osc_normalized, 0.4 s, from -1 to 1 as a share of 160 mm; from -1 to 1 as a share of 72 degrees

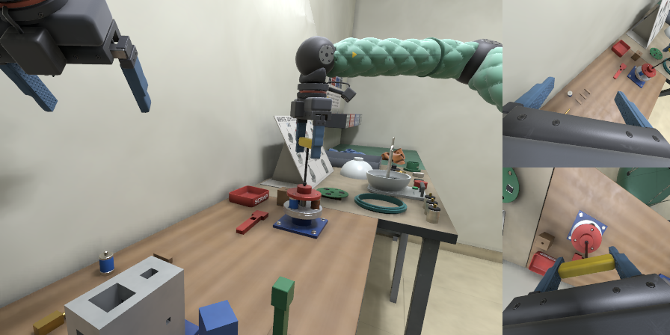R 602 -312 193, 0 0 -100, -70 72 0, 79. L 743 103 288, 41 -62 -68, -82 -57 3, 110. Camera 393 293 283, 50 -84 -22, -85 -52 4

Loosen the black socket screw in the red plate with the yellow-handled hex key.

[0.006, 0.006, 0.001, 0.001, 0.004, 0.658, -0.26, -0.002, -0.001, 0.002, 0.000, 0.000, 0.000, -1.00]
